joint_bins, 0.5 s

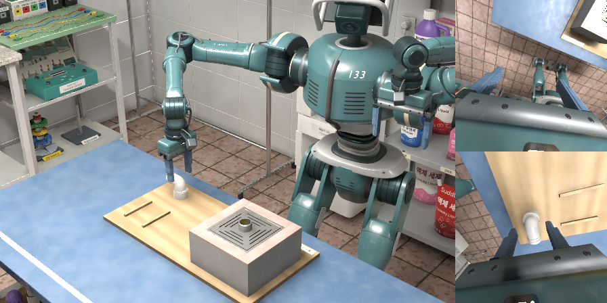R joints 106 69 -117 111 -89 77 -42, 410 -340 95, -1 0 -100, 99 -13 -1, 58. L joints -5 128 33 119 -45 90 -137, 313 274 352, 0 0 -100, 0 -100 0, 110. Torso joints 411. Base. Camera 1670 795 1090, -70 -53 -48, -59 80 -2

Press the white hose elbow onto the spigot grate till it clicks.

112 124 124 123 118 111 129 42 128 128 128 128 128 128 128 255 128 128 128 128
